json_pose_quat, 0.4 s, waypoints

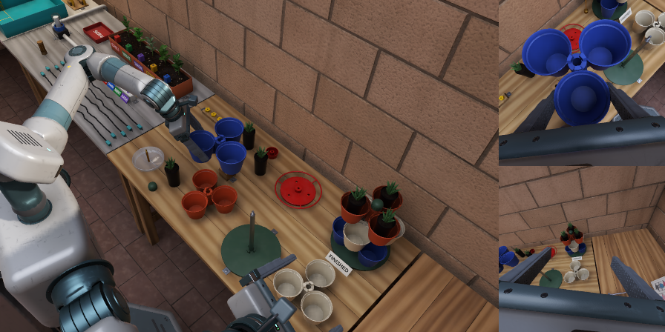R 409 -472 659, 80 18 -57, 1 -96 -29, 128. L 557 213 337, 41 -22 -89, -47 -88 0, 99. Base. Camera 152 -647 1340, 37 53 -76, 84 -55 2
{"right": {"position": [0.409, -0.472, 0.659], "rotation": [0.133, -0.883, 0.059, -0.446], "gripper": 0.128}, "left": {"position": [0.557, 0.213, 0.337], "rotation": [0.057, 0.942, -0.238, 0.232], "gripper": 0.099}, "base": [0.000, 0.000, 0.000]}

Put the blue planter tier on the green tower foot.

{"right": {"position": [0.409, -0.473, 0.659], "rotation": [0.133, -0.883, 0.059, -0.447]}, "left": {"position": [0.548, 0.046, 0.333], "rotation": [0.095, 0.896, -0.373, 0.222], "gripper": 0.089}}
